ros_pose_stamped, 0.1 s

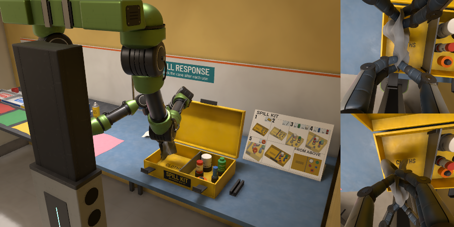R 568 -8 1021, -7 3 -100, -1 -100 -3, 0, tips 0 -11 144, 12 4 147, -12 4 146. L 473 -7 1020, 27 3 -96, 0 -100 -3, 0, tips 0 9 144, 12 -7 145, -12 -7 145. Base. Camera -686 -817 1736, 78 50 -38, 54 -84 -1
right_pose: {position: {x: 0.5682, y: -0.0078, z: 1.0212}, orientation: {x: -0.999, y: 0.002, z: 0.034, w: 0.013}}
right_gripper: {position: 0.0000}
right_thumb: {thumb_x: 0.0000, thumb_y: -0.0108, thumb_z: 0.1440}
right_index: {index_x: 0.0115, index_y: 0.0042, index_z: 0.1466}
right_middle: {middle_x: -0.0115, middle_y: 0.0037, middle_z: 0.1461}
left_pose: {position: {x: 0.4728, y: -0.0067, z: 1.0203}, orientation: {x: -0.990, y: 0.002, z: -0.138, w: 0.016}}
left_gripper: {position: 0.0000}
left_thumb: {thumb_x: 0.0000, thumb_y: 0.0094, thumb_z: 0.1438}
left_index: {index_x: 0.0115, index_y: -0.0067, index_z: 0.1448}
left_middle: {middle_x: -0.0115, middle_y: -0.0068, middle_z: 0.1454}
base: {forward: 0.0000, left: 0.0000, turn_left: 0.000}

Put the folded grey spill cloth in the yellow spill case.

right_pose: {position: {x: 0.5683, y: -0.0001, z: 0.9954}, orientation: {x: -0.999, y: 0.001, z: 0.032, w: 0.040}}
right_thumb: {thumb_x: 0.0000, thumb_y: 0.0077, thumb_z: 0.1352}
right_index: {index_x: 0.0115, index_y: -0.0118, index_z: 0.1384}
right_middle: {middle_x: -0.0115, middle_y: -0.0117, middle_z: 0.1382}
left_pose: {position: {x: 0.4719, y: 0.0014, z: 0.9947}, orientation: {x: -0.989, y: 0.006, z: -0.141, w: 0.043}}
left_thumb: {thumb_x: 0.0000, thumb_y: -0.0086, thumb_z: 0.1342}
left_index: {index_x: 0.0115, index_y: 0.0043, index_z: 0.1396}
left_middle: {middle_x: -0.0115, middle_y: 0.0073, middle_z: 0.1390}
